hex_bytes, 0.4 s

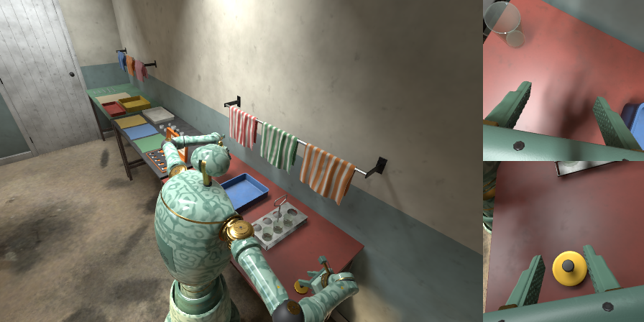R 297 994 605, -45 71 55, 78 0 63, 50. L -101 937 1489, 30 87 39, 80 0 -61, 79. Base. Camera 1084, 1 55 84, 100 -2 0

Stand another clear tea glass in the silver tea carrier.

8008008008008008008C09C346E9E98CF7F56A6477800800800
